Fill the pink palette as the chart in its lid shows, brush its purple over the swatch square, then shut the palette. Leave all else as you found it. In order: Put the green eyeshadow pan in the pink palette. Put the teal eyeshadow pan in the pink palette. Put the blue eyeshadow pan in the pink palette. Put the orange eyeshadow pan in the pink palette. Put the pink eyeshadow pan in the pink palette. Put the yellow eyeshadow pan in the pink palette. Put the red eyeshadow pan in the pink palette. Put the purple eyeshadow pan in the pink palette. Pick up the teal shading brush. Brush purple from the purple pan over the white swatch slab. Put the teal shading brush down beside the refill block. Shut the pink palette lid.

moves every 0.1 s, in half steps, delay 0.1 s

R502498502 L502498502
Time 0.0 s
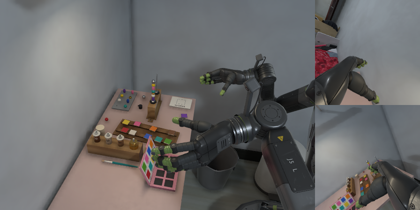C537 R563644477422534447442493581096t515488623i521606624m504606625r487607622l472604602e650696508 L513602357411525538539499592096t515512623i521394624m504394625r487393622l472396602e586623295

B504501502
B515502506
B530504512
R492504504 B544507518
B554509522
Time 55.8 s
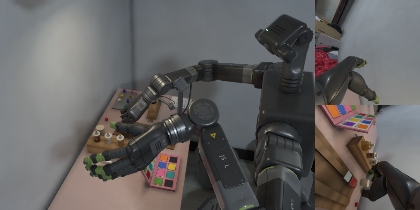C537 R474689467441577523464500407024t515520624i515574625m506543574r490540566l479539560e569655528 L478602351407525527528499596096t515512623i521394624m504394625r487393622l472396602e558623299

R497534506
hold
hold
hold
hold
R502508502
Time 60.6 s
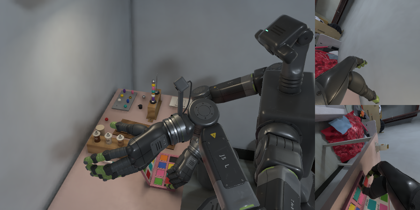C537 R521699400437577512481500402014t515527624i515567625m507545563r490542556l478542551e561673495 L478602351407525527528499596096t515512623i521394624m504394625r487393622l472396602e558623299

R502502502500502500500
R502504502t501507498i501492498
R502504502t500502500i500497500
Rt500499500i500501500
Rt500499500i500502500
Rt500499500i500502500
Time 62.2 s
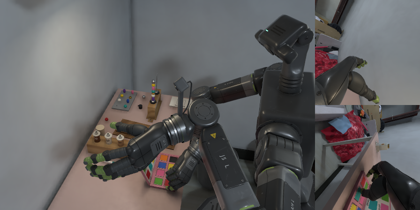C537 R521700400437577513480500402024t515520624i515574625m506543573r490540564l478539559e561674495 L478602351407525527528499596096t515512623i521394624m504394625r487393622l472396602e558623299

Rr500500502
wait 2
R502486500
R506472501t501499500
R516456498
R529452496t500499500
R533458495t500501500e486478486
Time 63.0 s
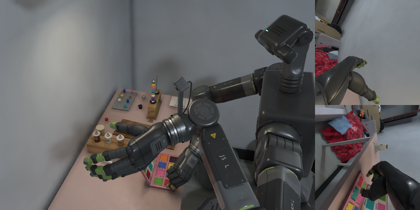C537 R522696400437577512481500402024t515519624i515574625m506543574r490540566l478539559e560672495 L478602351407525527528499596096t515512623i521394624m504394625r487393622l472396602e558623299

R531470497t500501500e486476488
R518484499e489480492
hold
hold
hold
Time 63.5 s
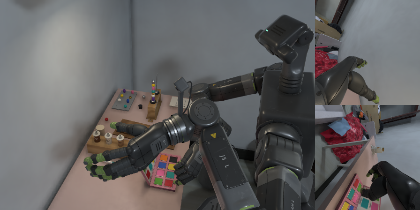C537 R527690399437577513480500402024t515520624i515574625m506543574r490540566l478539560e557668493 L478602350407525527528499596096t515512623i521394624m504394625r487393622l472396602e558623299

Rt500499500i500501500
Rt499492502i499509502
Rt499481501i499520501
Rt500473499i500527498
Rt500476497i501522497
hold
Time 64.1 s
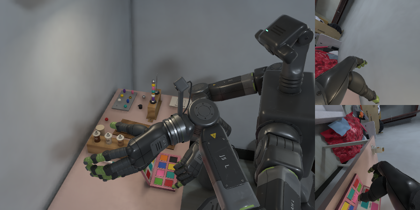C537 R527690399437577513480500402058t515498625i514598625m506543574r490540566l478539560e557668493 L478602351407525527528499596096t515512623i521394624m504394625r487393622l472396602e558623299

hold
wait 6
R501498504500502500500t500503501i500497501
R505498521498506498500t500510502i500488502
R507500544495510495500t500515501i500483499
R511504575489516490500t501513499i500486496
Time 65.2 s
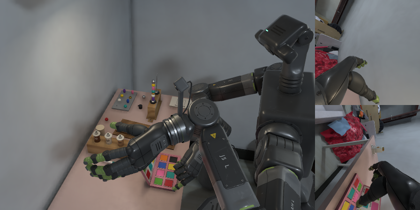C537 R527690400438577513479500402066t515491624i515601625m506543574r490540566l478539560e558668494 L478602350407525527528499596096t515512623i521394624m504394625r487393622l472396602e558623299

R511508597486522488500t500509495i500489489
R513508611482530483500t500508490i501489484
R513508615481534481500t500511484i501489488
R514508618479538479500t501510486i501497493e563518591
R514510618479540477500t500505492i500497498e571512592
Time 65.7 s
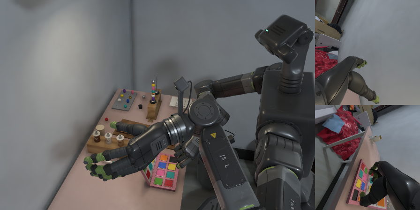C537 R530692421449585514461492408034t516511615i516577609m506543574r490540566l478539560e568674512 L478602351407525527528499596096t515512623i521394624m504394625r487393622l472396602e558623299

R514508620478542474500t500503497
R512508619478542474500t500501500
R512510619476544474500t500503499i500496499m500500499r500500499l501500499
R512510619475544476500t500502500i500500501m500500501r500500501l501500500
R512510619475544476500i500501501
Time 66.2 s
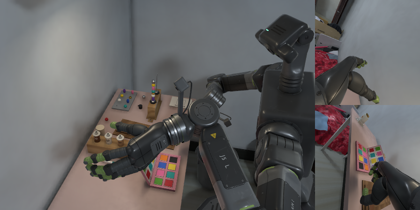C537 R534695449471595510431487429026t516518607i516574607m506544574r490540566l478539559e587676533 L478602351407525527528499596096t515512623i521394624m504394625r487393622l472396602e558623299

R514510621477542476500m500500501r500500501
R514510621477540476500t501500500
R514510621479538477500
R514510620479536479500e595446553
R514510620481534479500
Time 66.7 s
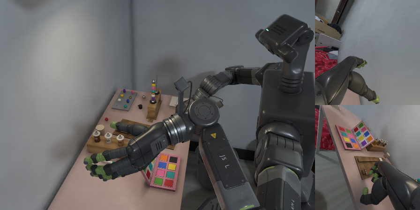C537 R539698479493600496408492461025t517519607i516575608m506543575r490540566l479539559e616668551 L478602351407525527528499596096t515512623i521394624m504394625r487393622l472396602e558624299

R513510611484530483500
R511510597486524486500
R509510570491516491500
R505510547495510495500
R503506521
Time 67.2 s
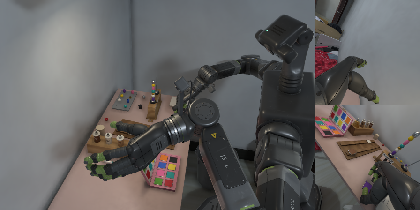C537 R542700499502599486402499480025t517519607i516575608m506543575r490540566l479539559e630659556 L478602351407525527528499596096t515512623i521394624m504394625r487393622l472396602e558624299

hold
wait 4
R500500500
hold
hold
R500516500
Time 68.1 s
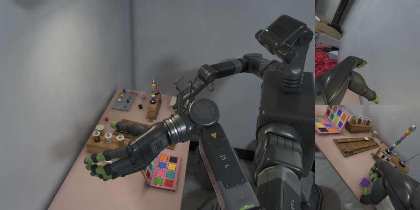C537 R542702502502599485402499481025t517519607i516575608m506543575r490540566l479539559e631658556 L478602351407525527528499596096t515512623i521394624m504394625r487393622l472396602e558624299

R500530500500500498500
R500536500
R500526500t500502500i500497500
R502514500t501508500i501491500
Rt501511500i501488500
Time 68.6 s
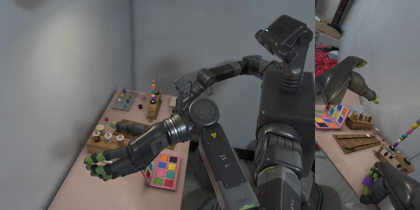C537 R542707501503599485402500481024t517520606i517573608m506543575r490540566l479539559e631660555 L478602351407525527528499596096t515512623i521394624m504394625r487393622l472396602e558624299

Ri501495500
Rt500504501
Rt499496499i500498498m500500499r500500499
Rt499498499i500494498m500500497r500500497l500500498
Rt499500498i501493497l500500497
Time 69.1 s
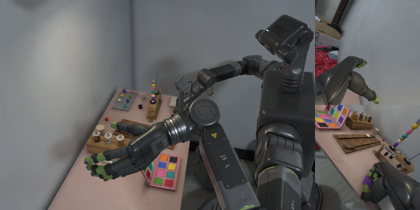C537 R542707501503599485402500481015t517525606i517567607m506543574r490540566l479539559e631660555 L478602351407525527528499596096t515512623i521394624m504394625r487393622l472396602e558624299

Rt500502499i501495498m500500497r500500497
R502496502t501505499i501494498m500500497r500500497l501500497
R502488500i501494499m500500497r500500497
R501472494500498500500t500504499m500500497r500500497l501501498
R499458482500494502500i501493498m500500497r500500497l500500498
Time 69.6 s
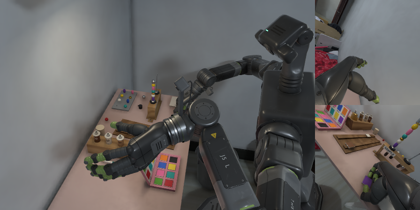C537 R542706501503599485402501481014t518526606i518566608m506543568r491540561l479539555e631660555 L478602351407525527528499596096t515512623i521394624m504394625r487393622l472396602e558624299

R496456449500482502500
R495464416498468500500t499501499i501494497m500500497r500501497l500500498
R492474394500456498500t499499499i501496498m500501498r499501499l500501499
R491482387500448498500r499502500
R492486383500440500500m500500501l500501501e396528464
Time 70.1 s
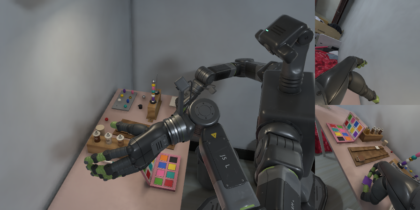C537 R541698486506599486408500461015t517525606i518565608m506544565r490540558l479540552e621664553 L478602351407525527528499596096t515512623i521394624m504394625r487393622l472396602e558624299

R490486383498436500500
R485486384498434502500
R477490385498434500500t500502500
R469496386500434500500t500501500
R464504389500436500500
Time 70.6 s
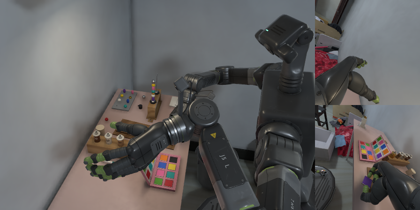C537 R536696456514599492444501417015t517525607i518565608m506544566r490541559l478541553e589670539 L478602351407525527527499596096t515512623i521394624m504394625r487393622l472396602e558623299

R462510389500440502500t500502499i501496498l500500499
R462512391498444502500t500503499i501495498m500501499r500501499
R465514401498454502500m500501498r500501498l500501498
R472518419500464500500t500504498i501494497
R484522447500480502500i501493497m500500498r500501498
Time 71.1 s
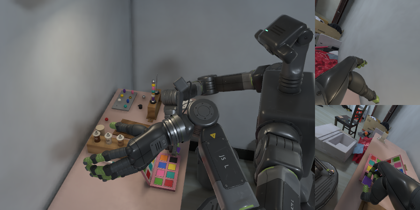C537 R528699434516599497481500402015t518525607i518565608m506545565r490542557l478541552e570671520 L478602350407525527527499596096t515512623i521394624m504394625r487393622l472396602e558623299

R492522474500492502500
R499516494
Rt499501499i500494497
Rt499499499i500496498m500500501r500500501
Rm500500502r500499502l501499501
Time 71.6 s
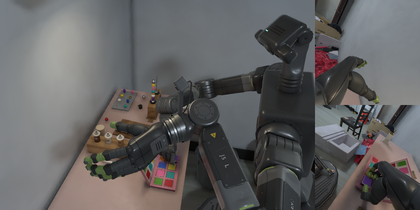C537 R526703429516599498487500401014t518526607i517565608m506545563r490543556l478542551e566672512 L478602351407525527528499596096t515512623i521394624m504394625r487393622l472396602e558623299

Rm500500503l501499502
Rr500499502
hold
R504496503
hold
hold
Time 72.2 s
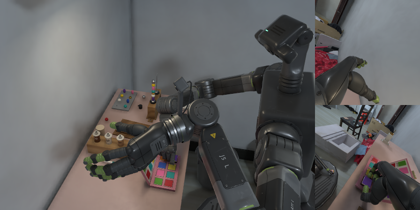C537 R526703429516599498487500401015t517524606i517565608m506545566r490542559l479541553e566672513 L478602351407525527528499596096t515512623i521394624m504394625r487393622l472396602e558623299

hold
R500504500500496500500
R498508498500492500500i500498499
R500508498500492500500i500499500
Rt500499500i500501500
Rt500498500
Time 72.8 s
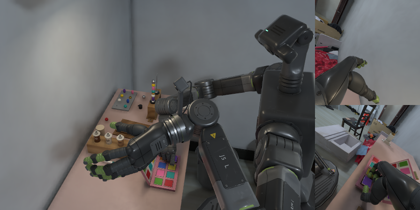C537 R525704429516599499490500400015t517524606i517565608m506545566r490542559l479541553e566672512 L478602351407525527528499596096t515512623i521394624m504394625r487393622l472396602e558623299

Rt500497500i500502500
Rt499495500i499508499m500499502r500500502l500500502
Rt499497500m500499505r500498503
Rt499500500m500500506r500498504
Rt500501500i500501500m500500505r500498503l500500502
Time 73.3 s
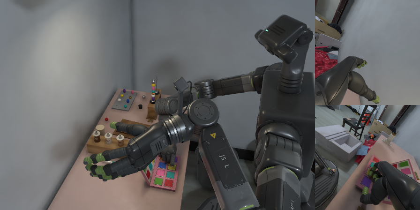C537 R525704429516599499491500400023t517520606i517572607m506544568r490541561l478541555e566672512 L478602351407525527528499596096t515512623i521394624m504394625r487393622l472396602e558623299

Rm500500503r500500502
Rm500500502r500500502
Rm500500501l500500502
Rr500500502
hold
Rr500501501l501498502
hold
Rl500499501
hold
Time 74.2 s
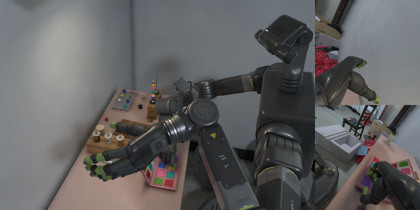C537 R525704429516599499490500400023t516521606i517573607m506544574r490540566l479539560e566672512 L478602351407525527528499596096t515512623i521394624m504394625r487393622l472396602e558623299

R503486507
R504470515
R506454539501504504500
R511452573503510507500
R517456602505514509500e540472585
R519462616506516511500
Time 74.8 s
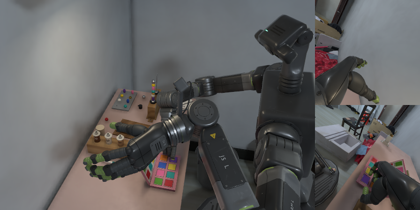C537 R526698435514599499488501401023t516521606i517573607m506544574r490540566l478539560e568669517 L478602350407525527528499596096t515512623i521394624m504394625r487393622l472396602e558623299

R520464618508518513500
R519468616508520513500
R519468616510522514500
R518470618510522514500
R520468620510524516500
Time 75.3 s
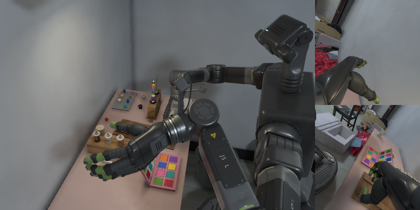C537 R530690462503600504473505404023t516521606i517573607m506544574r490540566l478539560e583663538 L478602351407525527528499596096t515512623i521394624m504394625r487393622l472396602e558623299

R520468620510524516500
R520468620512524516500
R520468618511524518500
R520468618511524518500
R518468618511526518500
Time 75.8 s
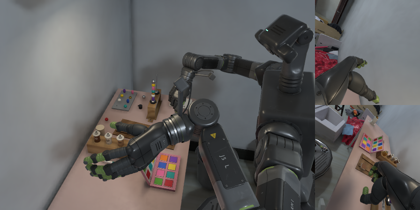C537 R534683490492599513454508412023t516521606i517573607m506544574r490540566l478539560e604657552 L478602351407525527528499596096t515512623i521394624m504394625r487393622l472396602e558624299

R518468620511526518500
R518470618511526518500e598454523
R518470618510524516500
R518470618510524516500
R517470616510524516500
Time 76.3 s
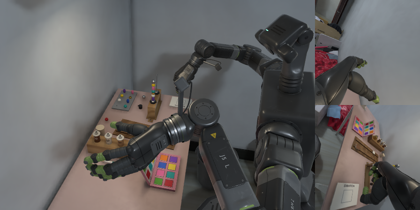C537 R539675521481595525434507425023t516521606i517573607m506544574r490540566l478539560e632645559 L478602351407525527528499596096t515512623i521394624m504394625r487393622l472396602e558624299

R517468616510524516500
R516468618510522516500
R518468620510520516500
R516470618508520513500
R517470614508518511500
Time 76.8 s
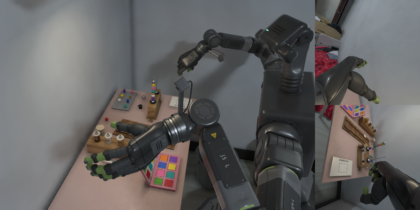C537 R542668546475590535422503437023t516521606i517573607m506544574r490540566l478539560e646638558 L478602351407525527528499596096t515512623i521394624m504394625r487393622l472396602e558624299

R513474601507514509500
R512478581505510507500
R507486550503506505500
R504492525502504502500
hold
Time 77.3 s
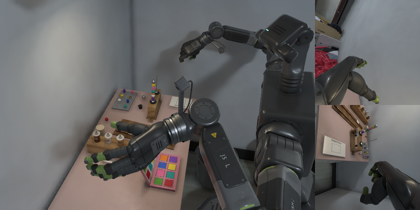C537 R546663568473587542416500446023t516520606i517573607m506544574r490540566l478539560e653633557 L478602351407525527528500596096t515512623i521394624m504394625r487393622l472396602e558624299

R500498500
hold
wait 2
R498500498
hold
R498500498
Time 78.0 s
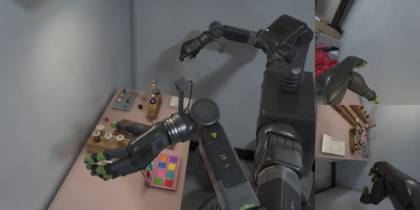C537 R546663568473587542416500446023t516521606i517573607m506544574r490540566l478539560e653633557 L478602351407525527528500596096t515512623i521394624m504394625r487393622l472396602e558623299

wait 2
Lm500501500
Li498500500m500515500r500508501l500501501
Li496500500m500547485r500538496l502520507
Li495500500m501555465r502563471l505552498
Lm502542453r502554450l507562471
Li498500500m502518464r502527451l505541452
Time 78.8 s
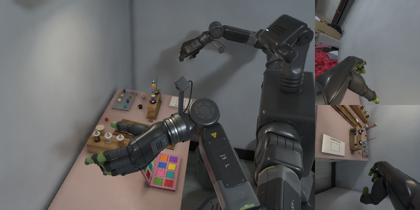C537 R545663568473587542416500446023t516521606i517573607m506544574r490540566l478539560e653633557 L478602351407525527528499596080t515512623i517394624m504439610r487434616l474420609e558623299

Lr501505473l502514462
Ll500500482
Lr500499497
Ll501500498
L498502498498500498500
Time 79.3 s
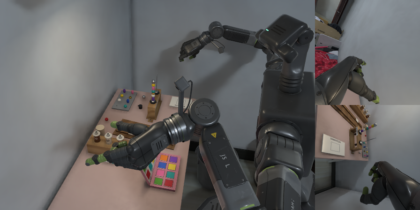C537 R545663568473587542416500446023t516520606i517573607m506544574r490540566l478539560e653633557 L478602351407525527528500596071t515512623i516395624m506457575r490460567l478461560e558623299

L496506497495502495500l500500499
L494514497491504491500
L492522497490506486500
L488528496487508482500
L486534496483510479500
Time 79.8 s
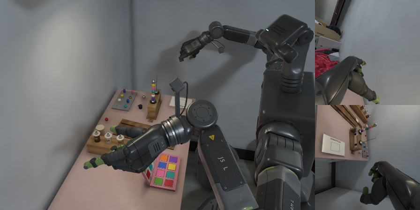C537 R545663568473587542416500446023t516520606i517573607m506544574r490540566l478539560e653633557 L477606350410535528531504595071t515512623i516395624m506457575r490460566l478461560e558626299

L484540496480514475500
L484550498476518472500
L484554500472522469500
L484560502471526467500
Re500498500 L483564505469530465500e491530503
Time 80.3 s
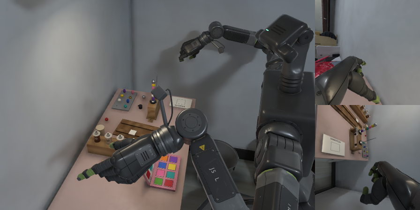C537 R545663568473587542416500446023t516521606i517573607m506544574r490540566l478539560e653633557 L474618350425559531547514587071t515512623i516395624m506457575r490460566l478461559e557631299

L484568510467534465500e489532504
L485570516467540467500e487538506
L487574520465546466500e484538510
L488574524464552468500e484542510
L491572531464556470500e482540511
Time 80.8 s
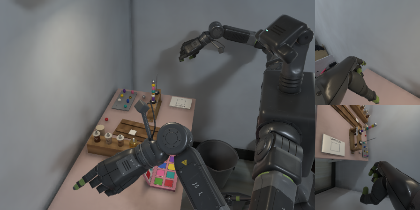C537 R545663568473587542416500446023t516521606i517573607m506544574r490540566l478539560e653632557 L471636354455584530576518562071t515512623i515394624m506457575r490460566l478461559e554639300

L493574535464562472500e477540517
L494568540465566476500e475538520
L493566545467570481500e472538522
L494564550468574485500e472532522
L494558554469576489500e470532526
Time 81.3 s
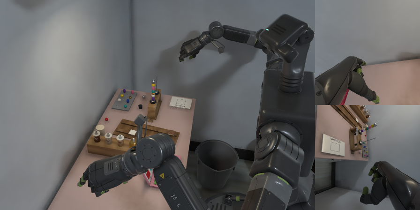C537 R545663568473587542416500446023t516520606i517573607m506544574r490540566l478539560e653632557 L471652362484596521598513516071t515512623i515394624m506457575r490460566l478461559e550647304

L495552556470576495500e469528528
L495546558472576500500e467526529
L495542560473578504500e467522529
L495538562477578507500e467520531
L494534564480576511500e467516531
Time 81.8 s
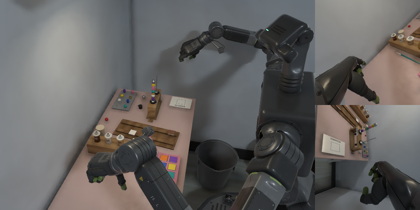C537 R545663568473587542416500446023t516520606i517573607m506544574r490540566l478539560e653633557 L470664375494600504588507453071t515512623i515394624m506457575r490460566l478461559e542653310

L494528564482572513500e469514532
L493522562483570516500e469510532
L493518560485566518500e469506532
L493518558487562520500e473506528
L493514558489558521500e473504528
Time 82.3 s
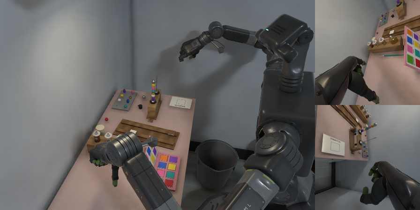C537 R545663568473587542416500446023t516521606i517573607m506544574r490540566l478539560e653632557 L468670389482598496548505412071t515512623i515394624m506457575r490460566l478461559e535656318

L494510554491554521500e476502527
L494506550491550519500e478500525
L495504544493542517500e480500523
L496502538496536516500e483498520
L499504532496532514500e487500516
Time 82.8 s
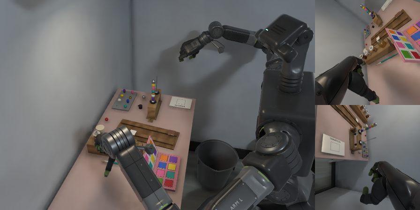C537 R545663568473587542416500446023t516521606i517573607m506544574r490540566l478539560e653632557 L466672402466594499509502400071t515512623i515394624m506457575r490460566l478461559e529656325

L500502526496526514500e490498513
L499498522498520512500e492498511
L500500514499514508500e493500507
L499498508499508504500e495500505
hold
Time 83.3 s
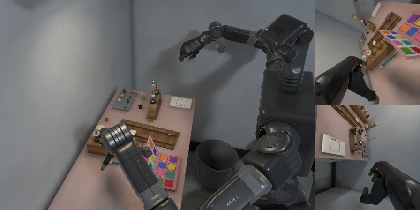C537 R545663568473587542416500446023t516521606i517573607m506544574r490540566l478539560e653632557 L465673408458591504491500400071t515512623i515394624m506457575r490460566l478461559e527656328

hold
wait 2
L502498498
L502508500500502498500
L503524507501504494500
L504546513500506490500
